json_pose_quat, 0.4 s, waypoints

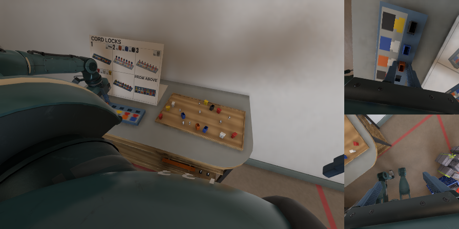R 343 -177 1032, 0 0 -100, 0 -100 0, 110. L 265 641 803, 0 0 -100, 91 41 0, 25. Base. Head 40 48. Camera 90 50 1282, 52 43 -74, 64 -77 0
{"right": {"position": [0.343, -0.177, 1.032], "rotation": [0.000, -1.000, 0.000, 0.000], "gripper": 0.110}, "left": {"position": [0.265, 0.641, 0.803], "rotation": [0.001, 0.545, 0.838, -0.002], "gripper": 0.025}, "base": [0.000, 0.000, 0.000], "head": [0.690, 0.837]}

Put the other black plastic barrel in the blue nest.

{"right": {"position": [0.344, -0.177, 1.032]}, "left": {"position": [0.271, 0.633, 0.833], "rotation": [0.003, 0.539, 0.842, -0.004], "gripper": 0.026}}
